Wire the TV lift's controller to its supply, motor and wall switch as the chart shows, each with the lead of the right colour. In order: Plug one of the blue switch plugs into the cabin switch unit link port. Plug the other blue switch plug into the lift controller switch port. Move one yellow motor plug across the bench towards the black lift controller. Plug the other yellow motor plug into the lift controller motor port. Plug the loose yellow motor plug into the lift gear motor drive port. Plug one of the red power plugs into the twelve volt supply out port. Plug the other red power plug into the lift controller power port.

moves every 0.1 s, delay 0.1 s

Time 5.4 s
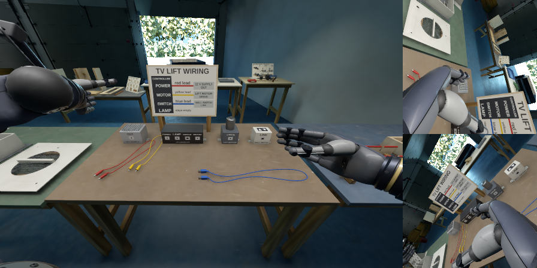C532 R549544315406505532533520592096t515488623i521606624m504606625r487607622l472604602e618604244 L420528361522510597590460484096t515512623i521394624m504394625r487393622l472396602e371537270 E519532

hold
B504500503
B514500510
B526500519
B538501528
L500502505 B548502536
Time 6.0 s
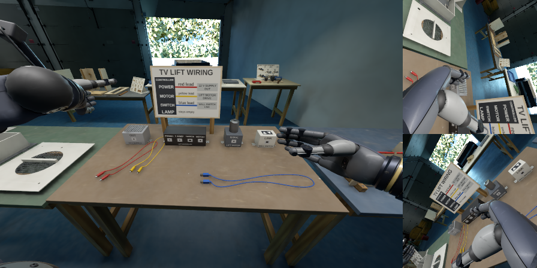C532 R549544315406505533533519592096t515488623i521606624m504606625r487607622l472604602e618604241 L420527361522510597590460483096t515512623i521394624m504394625r487393622l472396602e371537271 E519532

R499501503 B556502540
L499501501 B560502542
B561502544
B558502543
B553502539
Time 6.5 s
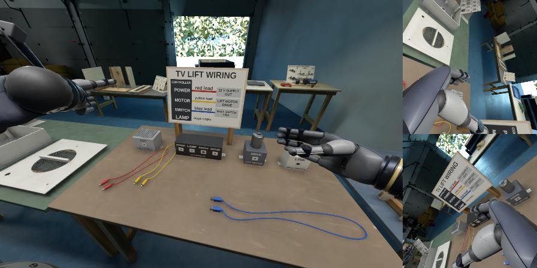C532 R548544315406505532533520592096t515488623i521606624m504606625r487607622l472604602e617604238 L420528361522511597590460484096t515512623i521394624m504394625r487393622l472396602e370537269 E519532

B546502533
B535501525
R500499498 B523501515
L500498496 B510500506
hold
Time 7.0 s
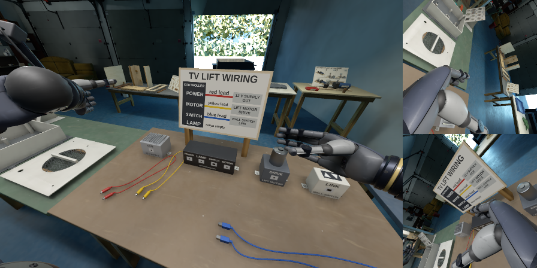C532 R548544315405505532533520592096t515488623i521606624m504606625r487607622l472604602e618604242 L420528361522511597590460484096t515512623i521394624m504394625r487393622l472396602e370537269 E519532

L500498496
R500499498
hold
hold
hold
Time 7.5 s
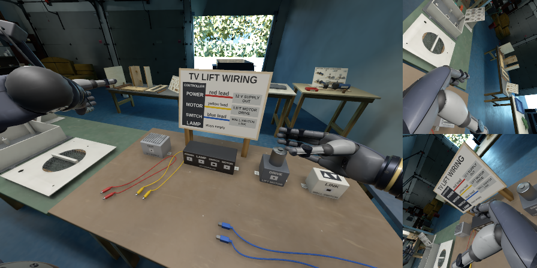C532 R549544315406505532533520592096t515488623i521606624m504606625r487607622l472604602e618604243 L420528361522511597590460484096t515512623i521394624m504394625r487393622l472396602e371537270 E519532

hold
hold
Ri501500500r500494501l500499500
Ri502500500m501500500r500467498l502482507
Rm502500500r502439474l505451500
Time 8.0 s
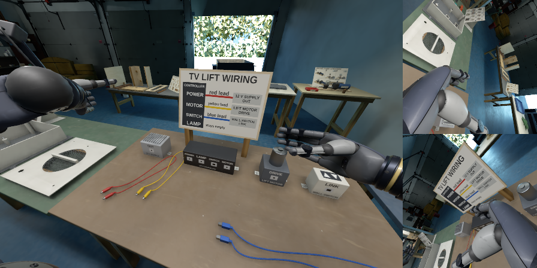C532 R549544315406505532533520592096t515488623i522605624m504606625r487602622l472602603e618604244 L420528361522511597590460484096t515512623i521394624m504394625r487393622l472396602e371537270 E519532

Rm502500500r502447453l507439474
Ri501500500r504472453l505458452
Rr501494474l503486463
Rr500499492l500500482
Rr500500498l500501496
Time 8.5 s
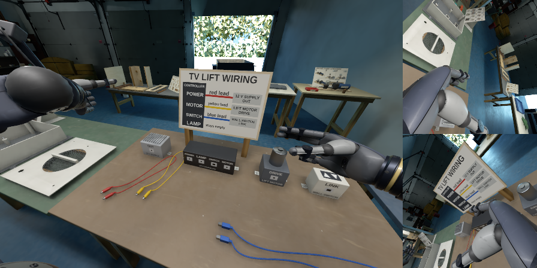C532 R549544315406505532533520592096t515488623i524605624m506606625r490540570l478538564e618604244 L420528361522510597590460484096t515512623i521394624m504394625r487393622l472396602e371537270 E519532

R500501500500500499500t500507501i500489501m500492500r500501496l501501497
R499503499499500497500t500512501i500485501m500488500
R497506499499499494500t500513501i500487500m500488500
R494511498498498490500t500512500i500489500m500488500
R492514497497498486500t500513500i500488500m500488500
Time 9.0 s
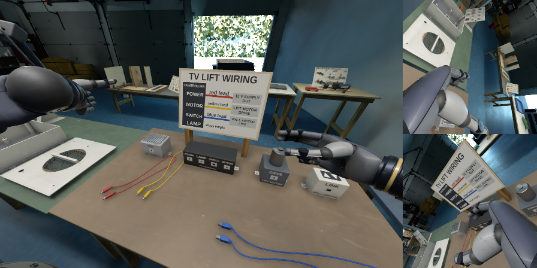C532 R548547314406512531533518593075t515501624i524590625m506593625r490540566l479539560e619603244 L420528361522510597590460484096t515512623i521394624m504394625r487393622l472396602e371537270 E519532

R490516497497498484500t500512500i500488500m500488500
R490518497497498483500t500512500i500488500m500488500
R490519497496498483500t500510500i500488500m500488500
R490520497496498483500t500510500i500495500m500488500
R490522497497498483500t500509500i500495500m500495500
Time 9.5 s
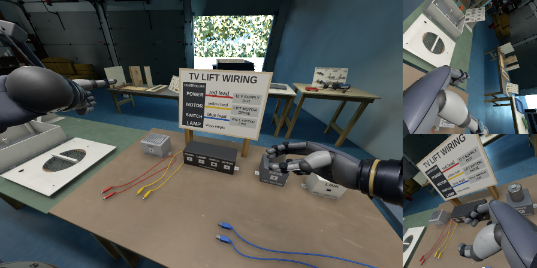C532 R542558312413542526535514593038t515519624i524570626m506574625r490540566l479539560e622595248 L420528361522510597590460484096t515512623i521394624m504394625r487393622l472396602e371537270 E519532

R490523497497498483500t500503500m500495500
R490524497496498483500t500503500
R489526497496498483500t500505499i500497499m500496499
R489528497497498483500t500502500i500499500m500499500
R489529497497498483500
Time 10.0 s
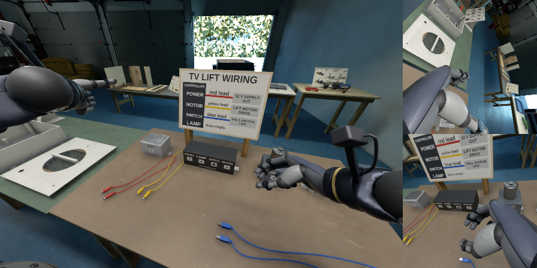C532 R537573311431570519535509593023t515527624i524566625m506566625r490540566l479539560e621589255 L420528361522510597590460484096t515512623i521394624m504394625r487393622l472396602e371537270 E519532

R489531497496498483500i500501500
R489532497496498483500
R489534497497498483500
R488535498497498483500e487497518
R488536498497498483500e488490519
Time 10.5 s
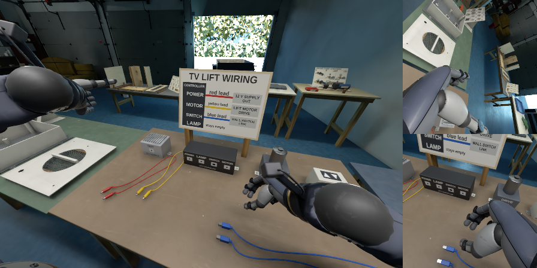C532 R532592309456589512533504594025t515527625i524567625m506567625r490540566l479539560e615588264 L420528361522511597590460484096t515512623i521394624m504394625r487393622l472396602e371537270 E519532

R489535497497498484500e488488519
R490534497497498485500e486484520
R492528498497499488500e488484518
R495519498498499492500e491488512
R497510499499499495500e493492508
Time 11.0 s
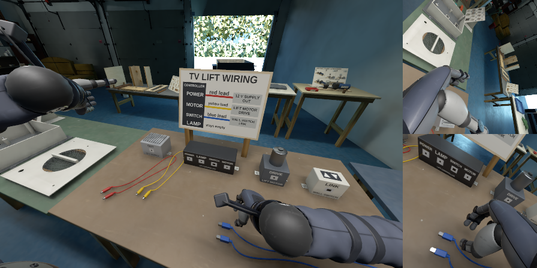C532 R528610307482598506531500595025t515527625i524567625m506567625r490540566l479539560e608582275 L420528361522510597590460484096t515512623i521394624m504394625r487393622l472396602e371537270 E519532

R499504500
hold
R500500499
hold
R499502500
R497506501
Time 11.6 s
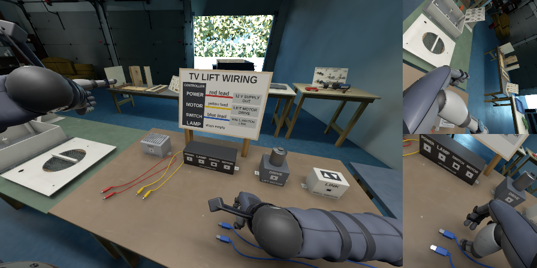C532 R527612307485599505530500595025t515527625i524567625m506567625r490540566l479539560e606580277 L420528361522510597590460484096t515512623i521394624m504394625r487393622l472396602e371537270 E519532

R493511501499498500500
R490518502499497500500
R489521503500497500500
R491521502
R494519501500499500500
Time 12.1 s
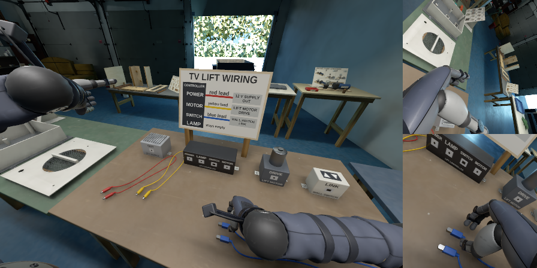C532 R523619308485599504527501596025t515527625i524567625m506567625r490540566l479539560e604584277 L420528361522510597590460484096t515512623i521394624m504394625r487393622l472396602e371537270 E519532

R497516500e499505499
R499513500
R500509500
R500506500t500506500i500496500m500495500
R500503500
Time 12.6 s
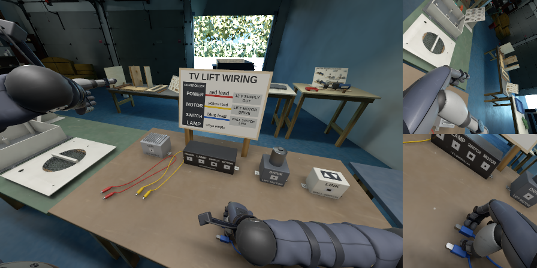C532 R521627308485599503526501597025t515527624i524567625m506567625r490540566l479539560e603588276 L420527361522510597590460484096t515512623i521394624m504394625r487393622l472396602e371537270 E519532

Rt500505500i500496500m500495500
Rt500505500i500496500m500495500
Rt500505500i500496500m500495500
Rt500505500i500496500m500495500
Rt500502499i499500500m500499500
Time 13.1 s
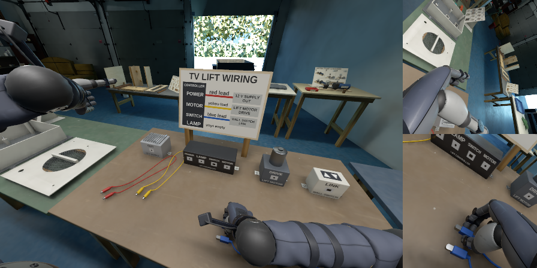C532 R521627309485599504526500597011t515534625i524560625m506560625r490540566l479539560e603588276 L420527361522510597590460484096t515512623i521394624m504394625r487393622l472396602e371537270 E519532

Rt502517493i498493497m500493496r500500499l500500499
Rt504534483i497484493m499485492r500500497l500500497
R500500499t506544473i497477489m498478487
R500496499t506542474m498479488r500500497l501500497
R502489500t506541475i499477489r500500497
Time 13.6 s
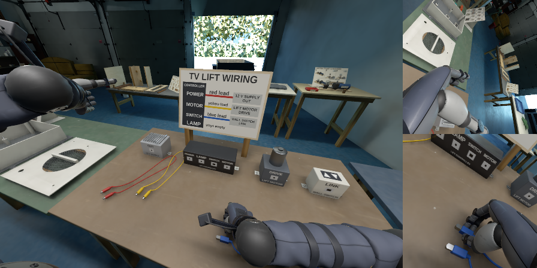C532 R521628308485599504526501597006t515538623i521560625m506558624r490540564l479539557e603588276 L420527361522510597590460483096t515512623i521394624m504394625r487393622l472396602e371537270 E519532

R504482500500501501500i502476489r500500497l501501498
R508480500499503503500t504541475r500500497l500500498
R516481501497506506500
R523484502496509509500t501541475r500501497l500500498
R528488502495510512500e528494473
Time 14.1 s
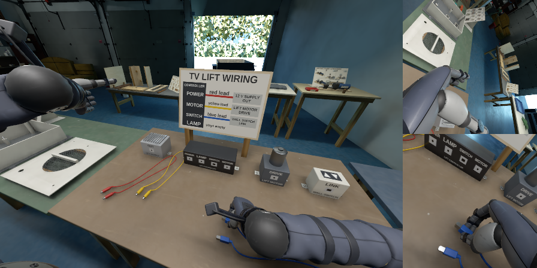C532 R525619309480598502530504595006t519538624i521560625m507557624r490540560l479539554e607585274 L420527361522510597590460484096t515512623i521394624m504394625r487393622l472396602e371537270 E519532

R531491502495511513500
R532492502495512513500t500541475i499477489m498481489r500501498l500501499
R532492502494512512500
R532493502494512512500
R531494501495512513500t499540475i501475488m500482490r499501499l500501499
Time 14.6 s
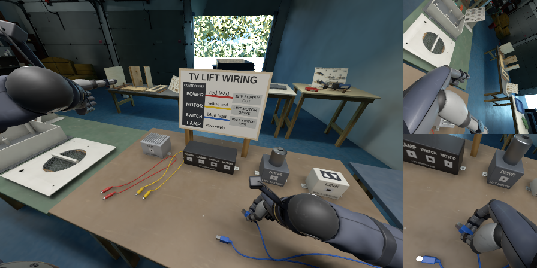C532 R541613310458591500547522585005t518538623i518560625m505556624r490542557l478540552e622583257 L420528361522510597590460483096t515512623i521394624m504394625r487393622l472396602e371537270 E519532

R531494501495512513500
R531495502495512513500
R531496502495512512500t498541475i498477489r500501500
R531497501495512512500
R531497501495512513500i497479490m498479488
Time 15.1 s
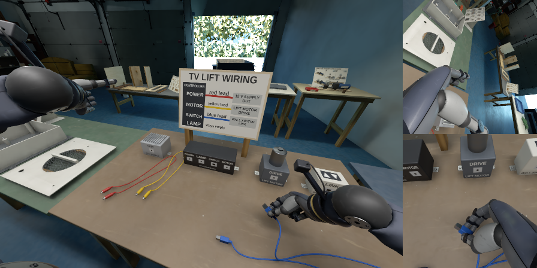C532 R558610311437578504557543570006t517538624i523559625m506558625r490543556l478541551e631581238 L420528361522510597590460483096t515512623i521394624m504394625r487393622l472396602e371537270 E519532

R531498501495512513500i496482492m498477487
R531500501495511513500t505540476i495484493m498475485e506489474
R531501501495511512500
R531501501494512512500t509539477m497473484
R530503501494512513500i498482491
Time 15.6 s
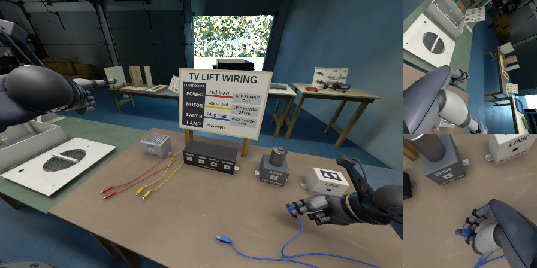C532 R574608312422561513558563551006t509539623i522557624m505562626r490543556l478541551e635575222 L420527361522510597590460483096t515512623i521394624m504394625r487393622l472396602e371537270 E519532

R530504501495512513500
R530504500495512512500
R530505500495512512500t510539477i496485493m497473484
R530506501495512513500
R530507501495512513500
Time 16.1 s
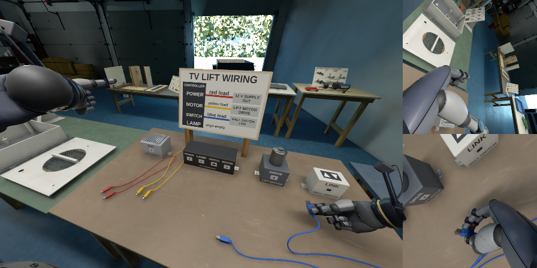C532 R591610313414543527550581531005t510538623i524556624m507562626r490543556l478541551e636573212 L420527361522510597590460483096t515512623i521394624m504394625r487393622l472396602e371537270 E519532

R530507500495512512500t510540477i497482492
R529508500494512512500
R529509500494512513500
R529509501495512513500
R528509500495511512500
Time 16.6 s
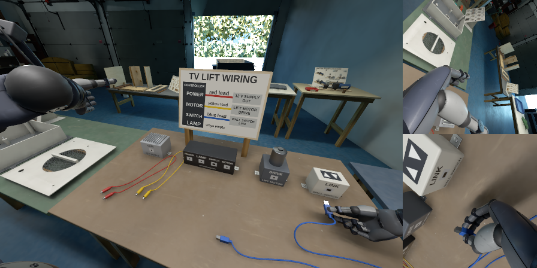C532 R607613314413524544532594512006t513538623i525557625m506560625r490543556l478541551e636573209 L420527361522510597590460483096t515512623i521394624m504394625r487393622l472396602e371537270 E519532

R525508500495510511500
R521507500496509509500
R514504501498506506500
R507502500499504503500t509541476
R503501500
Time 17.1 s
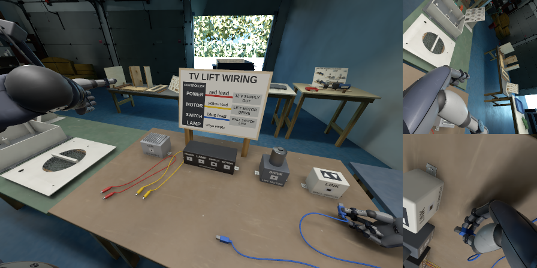C532 R620617314419512557515599500006t513538623i525557625m506560625r490543556l478541551e636574209 L420527361522510597590460483096t515512623i521394624m504394625r487393622l472396602e371537270 E519532

hold
hold
hold
R501501505500499501500
R503502510499499502500
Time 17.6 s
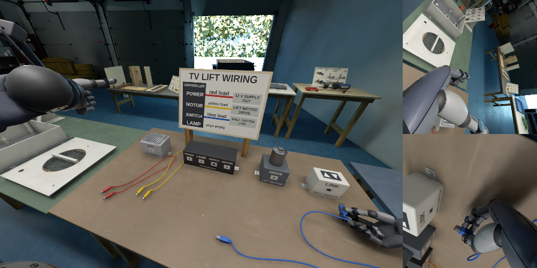C532 R621617314420512558514599500006t515537624i525558625m506559625r490543556l478541551e636574208 L420527361522510597590460484096t515512623i521394624m504394625r487393622l472396602e371537270 E519532

R505504517
R507506522499500502500
R507506523498500502500
R506504521e497505526
R504502515e498501517
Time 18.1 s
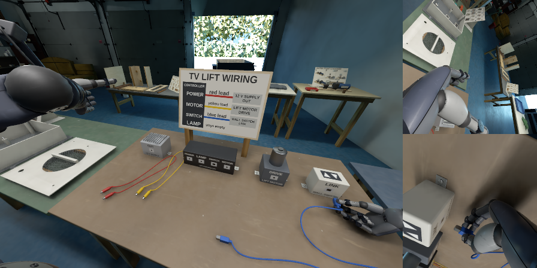C532 R624619324419510557511599497006t515537624i525558625m506559625r490543556l478541551e634581220 L420527361522511597590460484096t515512623i521394624m504394625r487393622l472396602e371537270 E519532

R502500508t507541475i494480491m499477486e498503509
R502500505e499501506
R502500505i498478489e499501505
R502500505t502540476i503475488m500483490
R501500504t498539477i503473487m501486491
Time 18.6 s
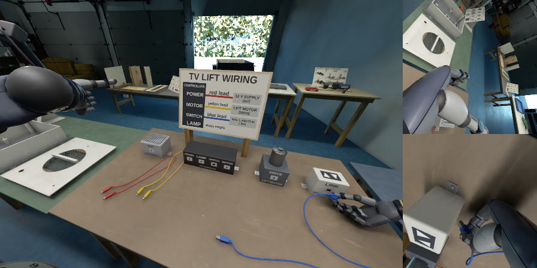C532 R626620329419510557511599497003t522539623i516560625m504553622r490543556l478541551e633582227 L420528361522510597590460483096t515512623i521394624m504394625r487393622l472396602e371537270 E519532

R501499503t495538477m500486491
R502498505t494539477i498473487
R502498507t494540476i496475488m501487492
R502498508501501500500
R502498508t493540476
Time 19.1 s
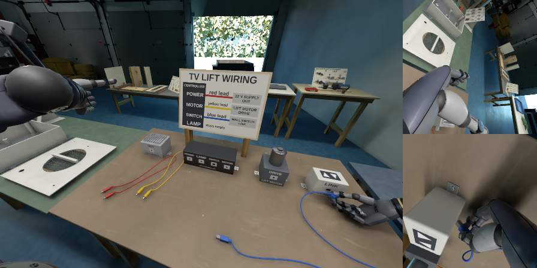C532 R626620330418511557511599496004t523538624i523561626m504553622r490543556l478541551e633583229 L420527361522510597590460483096t515512623i521394624m504394625r487393622l472396602e371537271 E519532

Rt502543473i494477489m502485491
Ri493480491
Rm502479488
hold
hold
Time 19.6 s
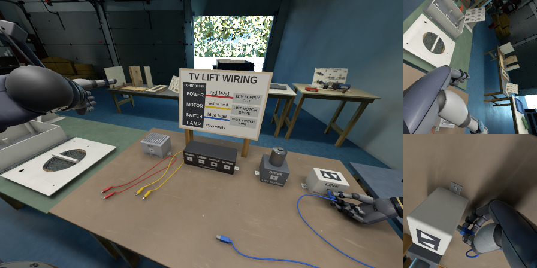C532 R626620331419510557510599497006t515537624i525559625m504558624r490543556l478541551e633583229 L420527361522510597590460483096t515512623i521394624m504394625r487393622l472396602e371537270 E519532

R502499500t509542474m499478487
R501498497
R501497494 L501500501
R501497493
R501498497
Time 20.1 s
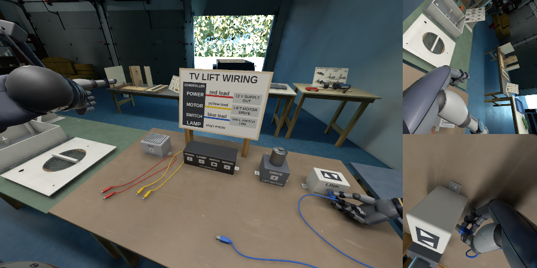C532 R625619330419510557510599497006t518537624i527559625m505557624r490543556l478541551e633582227 L420528361522511597590460484096t515512623i521394624m504394625r487393622l472396602e371537270 E519532

R501500502
R501500505
R500500506t507543473i493479490
R501499505
R502499506 L500500500
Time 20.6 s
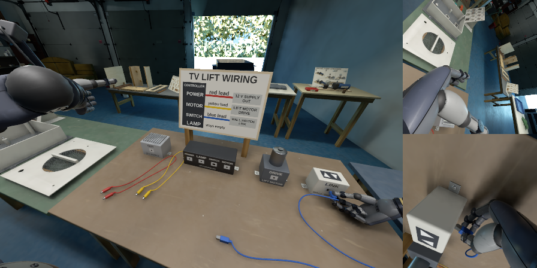C532 R626619330419510557511599497006t518537624i527559625m505557624r490543556l478541551e633582228 L420527361522510597590460484096t515512623i521394624m504394625r487393622l472396602e371536270 E519532

R502499507
R502499508t510543473m500478486
R502499508
Rt505543473m500481489
hold
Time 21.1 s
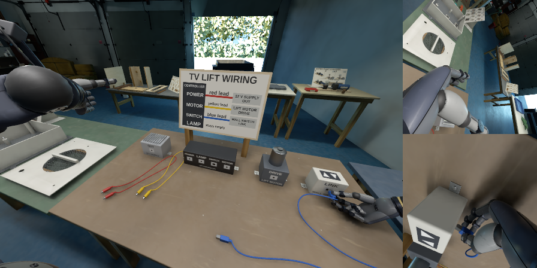C532 R626619331418511557511599496006t517537624i527559625m505557624r490543556l478541551e633583230 L420527361522510597590460483096t515512623i521394624m504394625r487393622l472396602e371537271 E519532

hold
hold
Rt508542474m500478488
hold
R501497505
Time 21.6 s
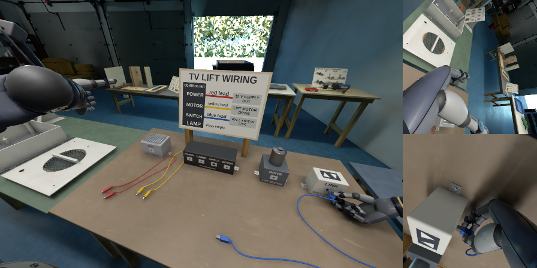C532 R626620331418511557511599496006t514537624i526558625m505559624r490543556l478541551e633583230 L420527361522510597590460483096t515512623i521394624m504394625r487393622l472396602e371537271 E519532

R500497503
R498497500
R497497497t509542473m500478487
R497497497
R499498497 L500500500
